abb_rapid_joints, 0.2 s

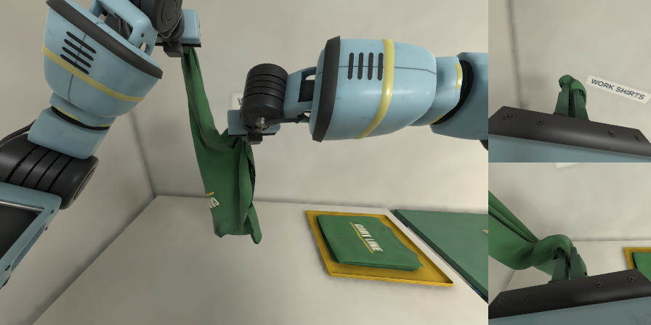R joints 136 13 -102 91 -109 65 -105, 557 21 556, 84 16 -52, 20 -98 1, 6. L joints 112 16 -43 80 17 -93 38, 598 190 775, 97 19 -12, 19 -98 0, 6. Torso joints 516. Base. Head 3 24. Camera 106 5 675, 91 5 -41, 5 -100 0
T_ROB_R: MoveAbsJ [135.6,13.5,-101.7,91.0,-109.4,65.3,-104.6], vmax, fine, tool0;
T_ROB_R: g_MoveTo 5.6;
T_ROB_L: MoveAbsJ [111.5,15.8,-42.7,80.1,16.8,-92.6,38.1], vmax, fine, tool0;
T_ROB_L: g_MoveTo 6.2;
Set_torso [516.0];
Set_base [0.0,0.0,0.0];
Set_head [3.0,24.0];

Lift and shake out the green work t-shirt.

T_ROB_R: MoveAbsJ [133.8,9.8,-104.8,94.3,-120.9,65.2,-92.2], vmax, fine, tool0;
T_ROB_R: g_MoveTo 7.3;
T_ROB_L: MoveAbsJ [116.1,11.5,-47.2,72.6,12.3,-93.9,41.5], vmax, fine, tool0;
T_ROB_L: g_MoveTo 7.3;
